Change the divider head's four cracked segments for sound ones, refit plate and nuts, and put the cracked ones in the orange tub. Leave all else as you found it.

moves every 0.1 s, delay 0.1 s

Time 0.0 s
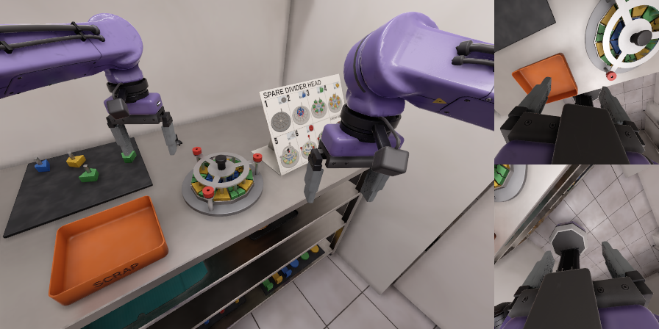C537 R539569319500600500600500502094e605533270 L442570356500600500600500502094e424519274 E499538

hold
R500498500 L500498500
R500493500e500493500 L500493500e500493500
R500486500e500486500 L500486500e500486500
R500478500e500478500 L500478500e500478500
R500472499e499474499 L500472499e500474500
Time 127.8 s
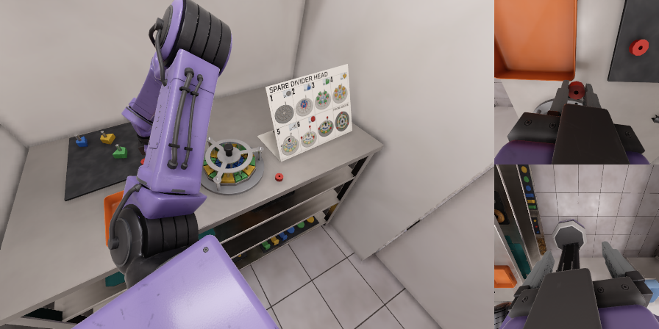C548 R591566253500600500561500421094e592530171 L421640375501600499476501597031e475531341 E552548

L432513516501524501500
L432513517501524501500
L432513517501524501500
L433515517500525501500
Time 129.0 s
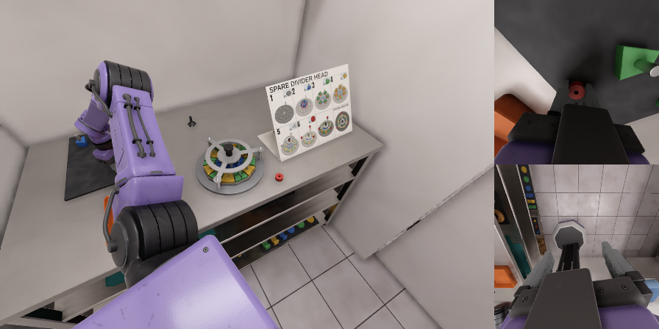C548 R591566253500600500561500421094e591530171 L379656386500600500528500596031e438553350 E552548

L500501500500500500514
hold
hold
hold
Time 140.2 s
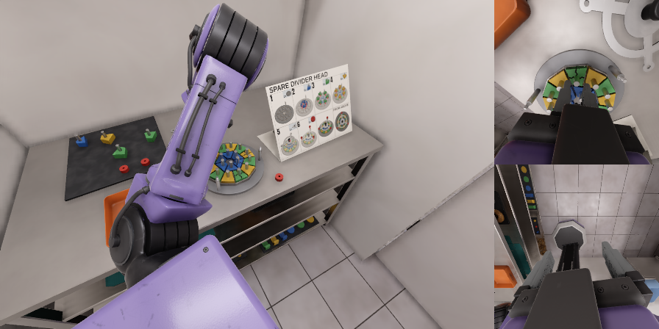C548 R591566253500600500561500421094e591530171 L462639392500600500528500596024e492531336 E552548

L500527501
L500521500
L500513500
hold
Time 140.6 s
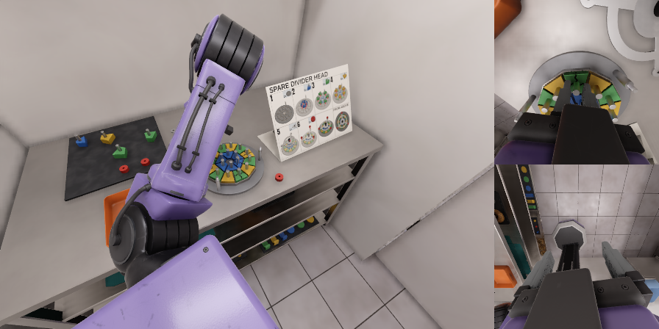C548 R591566253500600500561500421094e591530170 L462647392500600500528500596024e491535339 E552548

hold
hold
L500500499500500500476
hold
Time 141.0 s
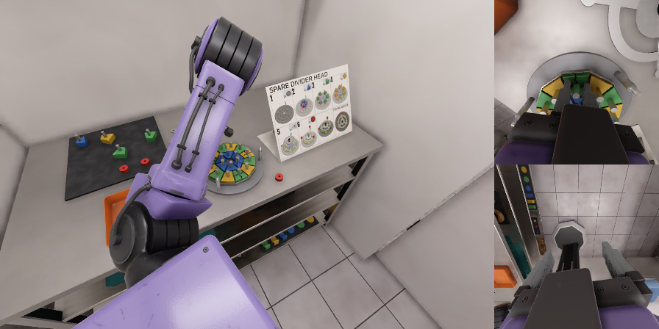C548 R591566253500600500561500421094e591530171 L462648392500600500528500596024e491535339 E552548

L500500500
hold
L500499500
L500496500
L500490500
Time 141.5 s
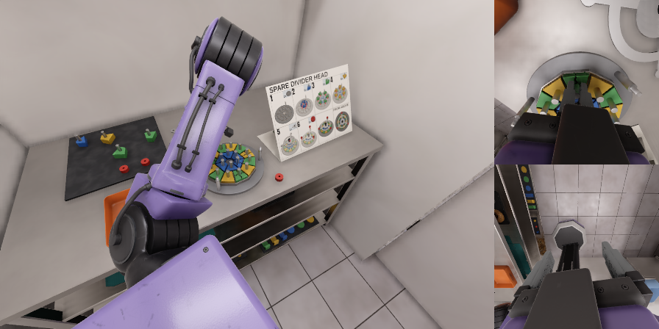C548 R591566253500600500561500421094e591530171 L462648392500600500528500596012e491535339 E552548

L500483500
L500477500e505491489
L500471500
L500467499
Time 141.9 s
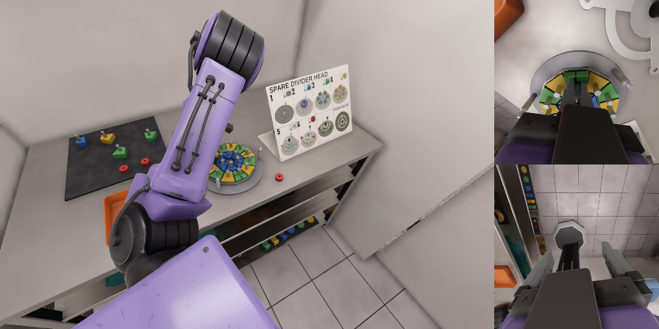C548 R591566253500600500561500421094e591530171 L462641392500600500528500596012e492532336 E552548

L500468500
L500473499
L500482500
hold
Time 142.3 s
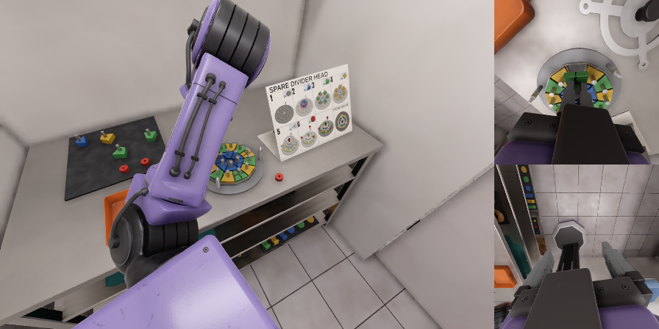C548 R591566253500600500561500421094e591530171 L462632392500600500528500596012e493527331 E552548

hold
hold
hold
L493500494
L485501488500501500500
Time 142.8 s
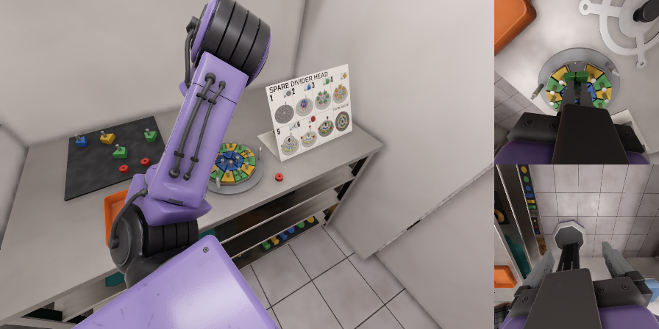C548 R591566253500600500561500421094e591530171 L462631392500600500528500596012e493527331 E552548

L471502477500502500500
L460502469e485490496
L452503462500503500500e481488496
L449503459500503500500
